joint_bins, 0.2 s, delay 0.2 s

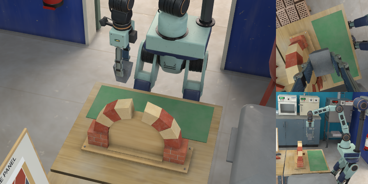R joints 17 15 6 95 -1 71 -96, 483 -94 287, -1 0 -100, -100 7 1, 49. Torso joints 368. Base. Camera 1744 302 1372, -71 -19 -68, -27 96 1

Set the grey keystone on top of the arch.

109 147 122 93 128 144 136 73 128 128 128 128
